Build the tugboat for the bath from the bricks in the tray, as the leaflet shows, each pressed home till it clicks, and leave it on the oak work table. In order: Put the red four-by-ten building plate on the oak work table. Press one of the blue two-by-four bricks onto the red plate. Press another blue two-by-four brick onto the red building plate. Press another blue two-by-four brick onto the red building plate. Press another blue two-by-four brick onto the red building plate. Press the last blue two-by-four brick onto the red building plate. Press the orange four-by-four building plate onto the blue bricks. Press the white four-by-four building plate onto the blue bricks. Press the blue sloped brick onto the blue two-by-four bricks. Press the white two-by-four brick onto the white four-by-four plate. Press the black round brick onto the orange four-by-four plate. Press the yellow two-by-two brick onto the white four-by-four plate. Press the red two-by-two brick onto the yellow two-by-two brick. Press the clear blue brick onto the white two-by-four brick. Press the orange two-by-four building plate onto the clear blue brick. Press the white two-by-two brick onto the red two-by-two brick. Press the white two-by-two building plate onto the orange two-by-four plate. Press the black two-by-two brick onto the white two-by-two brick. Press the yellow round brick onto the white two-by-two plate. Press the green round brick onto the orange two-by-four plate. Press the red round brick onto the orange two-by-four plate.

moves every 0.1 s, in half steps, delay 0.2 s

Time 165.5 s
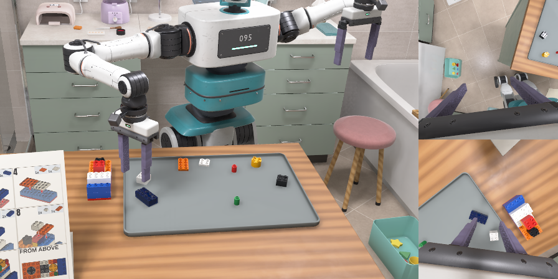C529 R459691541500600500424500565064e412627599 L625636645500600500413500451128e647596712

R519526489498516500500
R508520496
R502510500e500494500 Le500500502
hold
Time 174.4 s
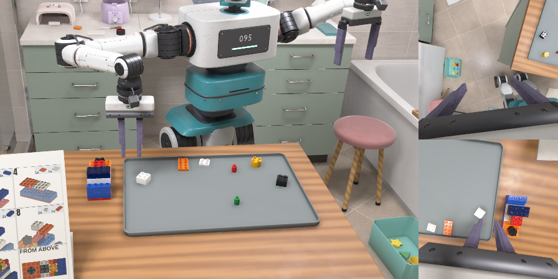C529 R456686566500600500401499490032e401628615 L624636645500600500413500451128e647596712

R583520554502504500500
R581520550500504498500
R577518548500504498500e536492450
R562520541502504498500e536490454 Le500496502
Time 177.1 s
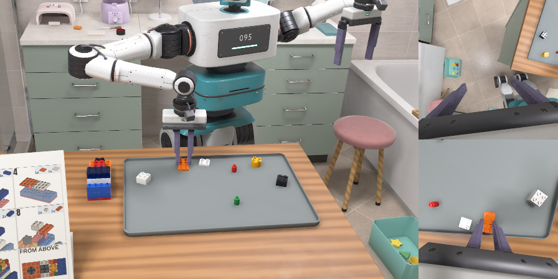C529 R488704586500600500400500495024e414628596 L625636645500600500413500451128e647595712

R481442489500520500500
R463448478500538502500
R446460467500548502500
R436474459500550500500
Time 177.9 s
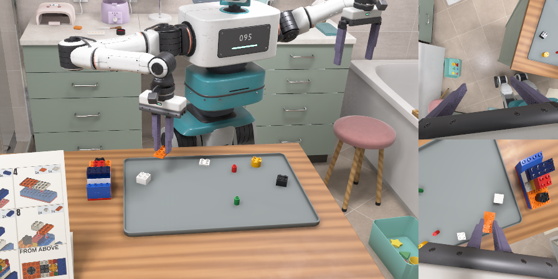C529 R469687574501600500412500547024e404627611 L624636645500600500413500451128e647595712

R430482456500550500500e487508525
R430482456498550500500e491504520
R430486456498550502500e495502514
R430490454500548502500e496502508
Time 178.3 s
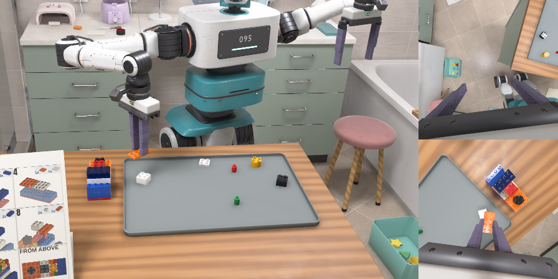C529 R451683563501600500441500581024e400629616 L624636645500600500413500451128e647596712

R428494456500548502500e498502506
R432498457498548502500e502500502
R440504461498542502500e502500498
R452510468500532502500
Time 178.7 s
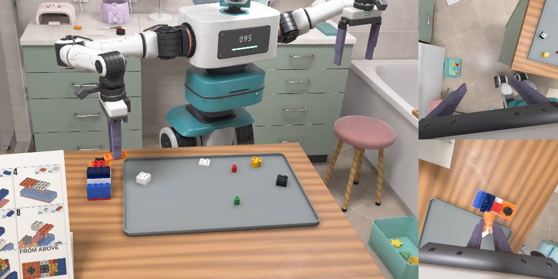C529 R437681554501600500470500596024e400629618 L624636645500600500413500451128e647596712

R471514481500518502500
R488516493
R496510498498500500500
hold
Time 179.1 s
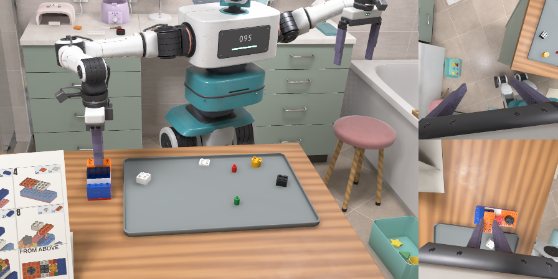C529 R430684550500600501486499599024e400629617 L625636645500600500413500451128e647596712

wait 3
R500500500
hold
hold
R500504500
R502508498500498500500
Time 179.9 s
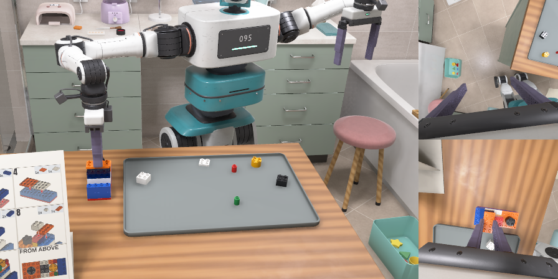C529 R430685550500600500486500599024e400629618 L625636645500600500413500451128e647596712

R502508498
R500506500
R500506500
R500510500
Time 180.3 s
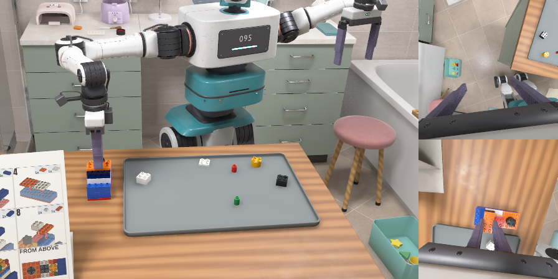C529 R430686549500600500485500599024e400629617 L625636645500600500413500451128e647596712

R500516500
R500522502
R498530502
R498534502
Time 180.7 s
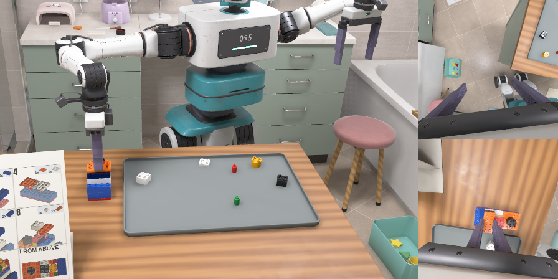C529 R430687549500600499485501599024e400629618 L625636645500600500413500451128e647596712

R498532502
R498530502
R498516502
R498504502
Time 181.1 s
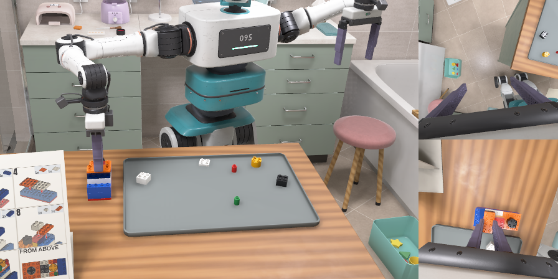C529 R430688549500600498485502599024e400629618 L625636646500600500413500451128e647596712

R500500502
hold
hold
R500500500
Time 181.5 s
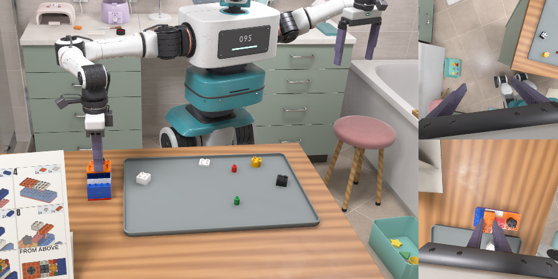C529 R430688549500600499485501599024e400629618 L625636645500600500413500451128e647596712

hold
hold
R500498500500500500510
R500498500500500500509
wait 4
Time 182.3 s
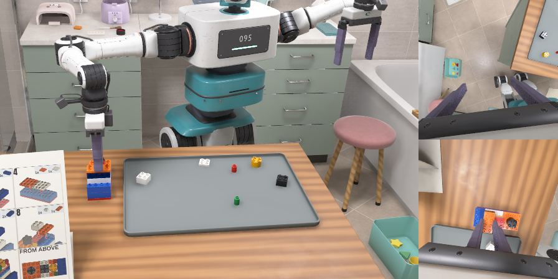C529 R430688549500600499485501599033e400629618 L625636645500600500413500451128e647596712

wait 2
R500492500
R502484502500496500500
R514474505500480500500
R531470510500462500510
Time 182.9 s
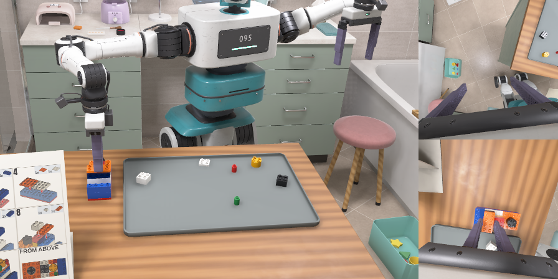C529 R430686549500600499484501599033e400629618 L624636645500600500413500451128e647596712

R543480518502454500500
R551496521502454500500
R553508523500454500500
R555514523500454500500
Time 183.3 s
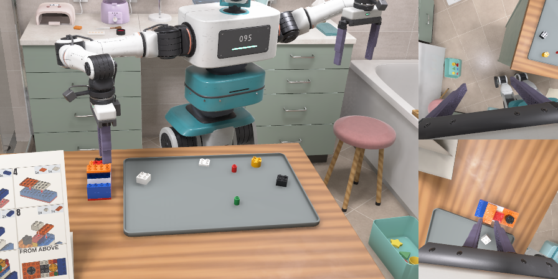C529 R438682552500600500457500590033e401629616 L625636645500600500413500451128e647596712

R553520521500454500500
R551526519500454500500
R547532518502454498500
R543536518502454498500
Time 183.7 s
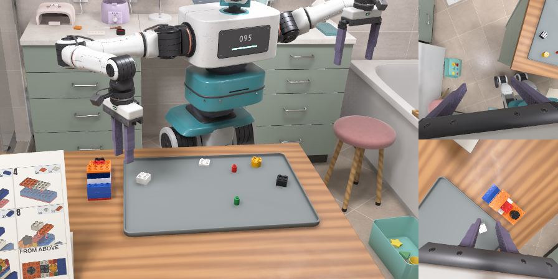C529 R450685557499600500428500569043e402628614 L625636645500600500413500451128e647596712

R535538514500458500500
R529538511500466500500
R516530507500482498500
R506520504
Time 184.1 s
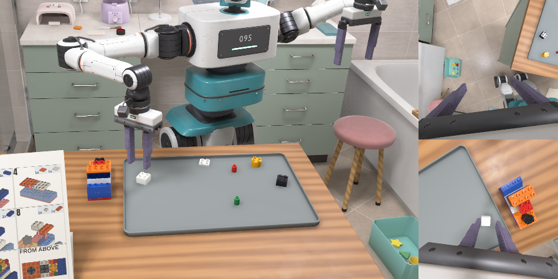C529 R459694561500600500408500539043e403628611 L625636645500600500413500451128e647596712

R500510500
R500504500
hold
hold
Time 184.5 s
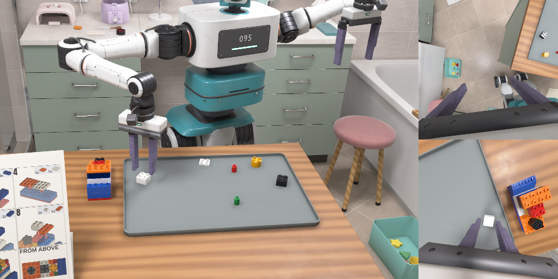C529 R460697562500600500407500537043e403628611 L625636645500600500413500451128e647596712

hold
R500516502
R498534502
R498534502
R500524500
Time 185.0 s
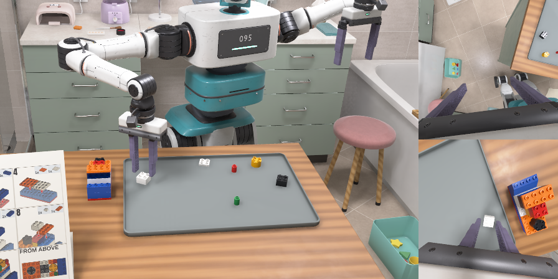C529 R460701562500600500407500537043e403628611 L625636645500600500413500451128e647596712

R500514500
hold
R500500500
R500500500500500500460
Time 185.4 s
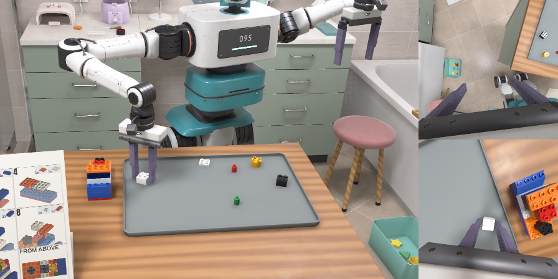C529 R460705562500600500407500537043e403628611 L625636645500600500413500451128e647596712

R500500500500500500460
R500500500500500500460
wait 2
R500500500500500500490
R500500500500500500490
R500500500500500500490
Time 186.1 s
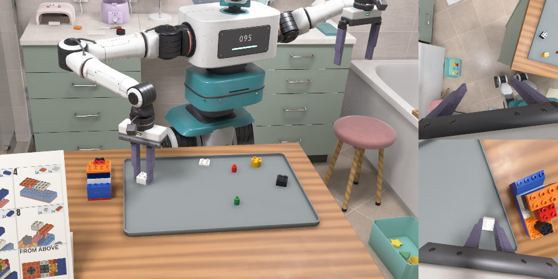C529 R460705562500600500407500537030e403628611 L625636645500600500413500451128e647596712

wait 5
R500472500
R498444500500496500500
R486430499500484502500
R468426496500472502500
R445428491500464500500
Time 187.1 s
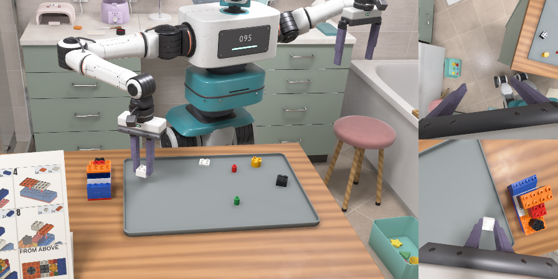C529 R459694562500600500405500532030e403628612 L625636645500600500413500451128e647596712

R425438488502460500500
R415460488502460500500
R413480486500462500500
R421496488498468502500e487506529
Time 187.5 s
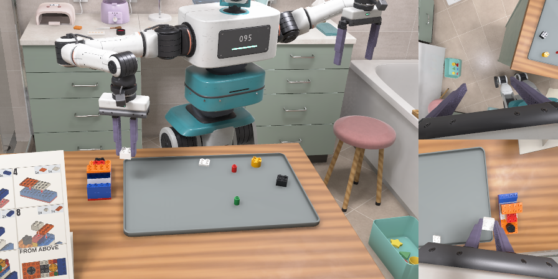C529 R441681559501600500400501500030e399628619 L625636645500600500413500451128e647596712

R437508491500476502500e491508520
R462516494500488502500e495506512 Le502502500
R484518497
R496512498
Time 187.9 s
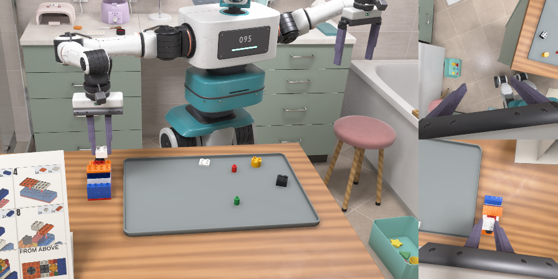C529 R429683557500600500401500485030e398629624 L624636645500600500413500451128e647596712

hold
R500500500
hold
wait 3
R500506500500498500500
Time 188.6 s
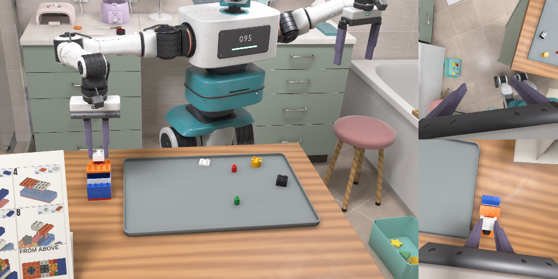C529 R429684557500600500401500485030e397629624 L625636645500600500413500451128e647596711

R498510500
R498510500
R500510500
R500508500
R500506500
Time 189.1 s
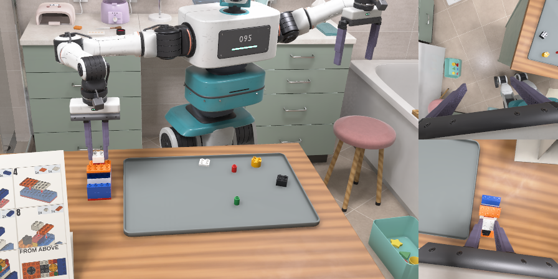C529 R429685557500600500401500484030e397629624 L624636645500600500413500451128e647596711

R500506500
R500508500
R500512500
R500518500
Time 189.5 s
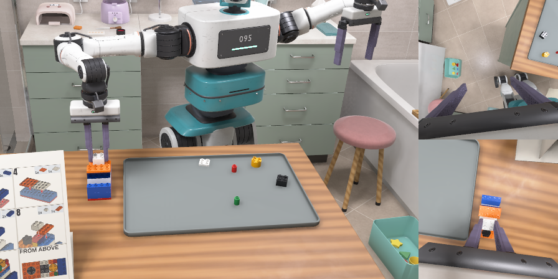C529 R429687557500600500401500484030e397629625 L625636645500600500413500451128e647596711

R500524500
R500524500
hold
hold
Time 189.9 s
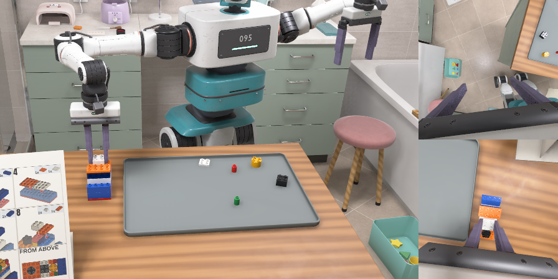C529 R429688557500600500401500484030e397629625 L625636646500600500413500451128e647596711

R500514500
R500504500
R500502500
hold
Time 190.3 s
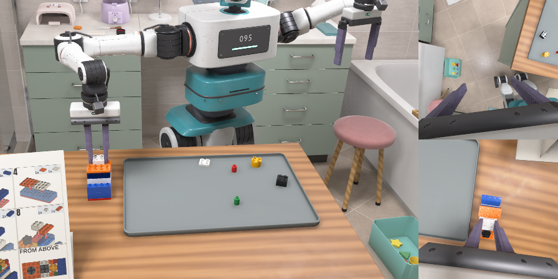C529 R429688557500600500401500484030e397629625 L625636645500600500413500451128e647596712

hold
R500502500500500500510
hold
hold
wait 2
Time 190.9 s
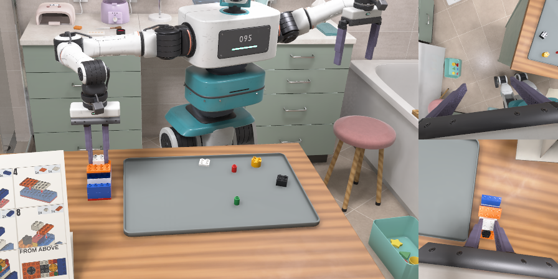C529 R429688557500600500401500484032e397629625 L625636645500600500413500451128e647596711

hold
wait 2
R500478500
R504456502
R527454511500504500500
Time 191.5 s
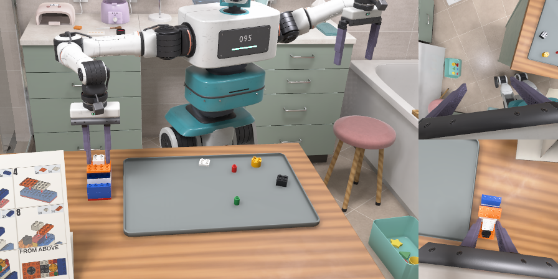C529 R429686557500600500401500484040e397629625 L624636645500600500413500451128e647596711

R553464523500508500492
R576486532500508500500
R590506539502510500500
R594516541502510500500
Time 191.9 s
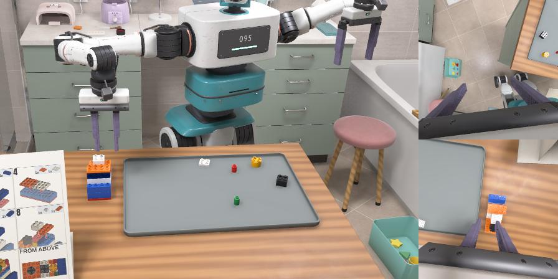C529 R439679562500600499401500489040e398628623 L625636645500600500413500451128e647596711

R594520539500510500500
R594522541500510498500
R594522541502510498500
R594522541502510498500
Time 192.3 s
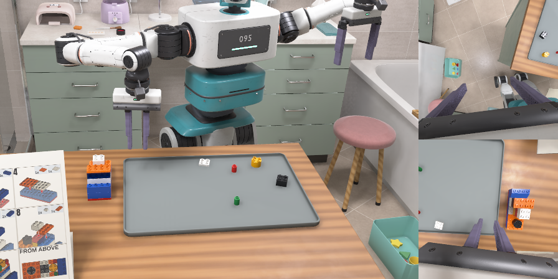C529 R461683571499600499400499497032e401627615 L625636645500600500413500451128e647596711

R594524539502510498500
R594522539500510498500e547496434 Le500500498
R594522539500510498500
R590520537500510498500
